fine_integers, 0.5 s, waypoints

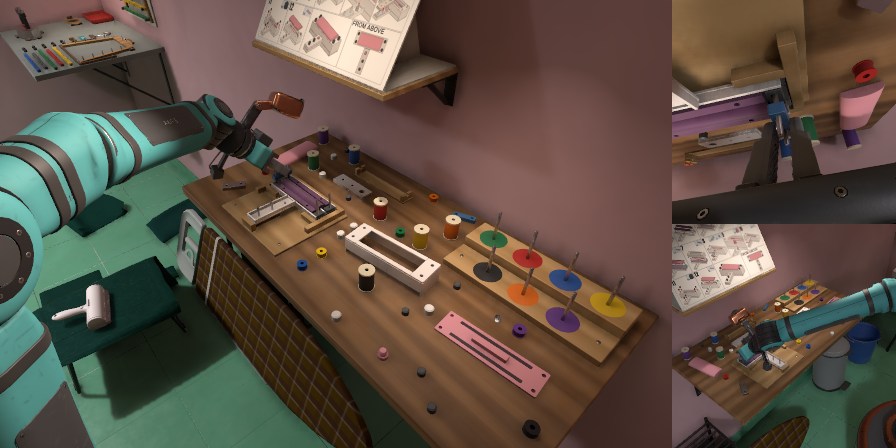R 687 404 56, 67 -3 -75, 4 100 -1, 13. Camera 214 -334 588, 51 59 -63, 74 -67 -3
68733,40431,5640,482,24122,-257,1294

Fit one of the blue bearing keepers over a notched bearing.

68698,40365,4877,460,24111,-244,803
